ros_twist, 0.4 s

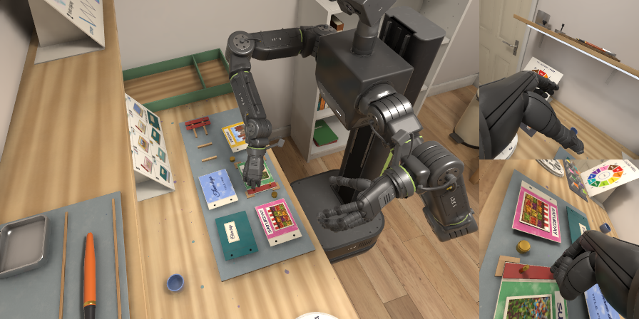R 441 129 42, 0 0 -100, 50 87 0, 0, tips 17 37 68, 15 39 104, 5 37 63, -8 34 55, -19 32 51. L 397 455 410, 72 -56 -41, -64 -76 -8, 81, tips 13 10 103, 18 -89 104, 3 -90 105, -11 -90 102, -24 -88 86. Base. Camera 626 745 946, -13 -63 -76, -95 29 -7

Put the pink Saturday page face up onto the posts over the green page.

right_twist: {linear: {x: -0.002, y: 0.000, z: -0.023}, angular: {x: 0.00, y: 0.00, z: 0.00}}
right_gripper: {position: 0.000}
right_thumb: {thumb_x: 0.000, thumb_y: 0.000, thumb_z: 0.000}
right_index: {index_x: 0.000, index_y: 0.000, index_z: 0.000}
right_middle: {middle_x: 0.000, middle_y: 0.000, middle_z: 0.000}
right_ring: {ring_x: 0.000, ring_y: 0.000, ring_z: 0.000}
right_little: {little_x: 0.000, little_y: 0.000, little_z: 0.000}
left_twist: {linear: {x: 0.000, y: 0.000, z: 0.000}, angular: {x: 0.00, y: 0.00, z: 0.00}}
left_gripper: {position: 0.081}
left_thumb: {thumb_x: 0.000, thumb_y: 0.000, thumb_z: 0.000}
left_index: {index_x: 0.000, index_y: 0.000, index_z: 0.000}
left_middle: {middle_x: 0.000, middle_y: 0.000, middle_z: 0.000}
left_ring: {ring_x: 0.000, ring_y: 0.000, ring_z: 0.000}
left_little: {little_x: 0.000, little_y: 0.000, little_z: 0.000}
cmd_vel: {linear: {x: 0.000, y: 0.000}, angular: {z: 0.000}}
